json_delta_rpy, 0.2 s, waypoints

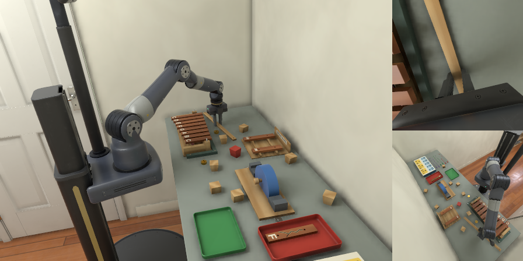R 611 312 14, -1 0 -100, 100 -2 -1, 21. Base. Camera -17 -1040 737, 30 84 -45, 92 -38 -9

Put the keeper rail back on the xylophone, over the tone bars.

{"arm": {"position": {"x": 0.3, "y": -0.1, "z": 2.0}, "rotation": {"roll": 0.1, "pitch": -0.1, "yaw": -0.4}, "grip": 0.11}, "base": {"forward": -0.1, "left": 0.1, "turn_left": 0.0}}
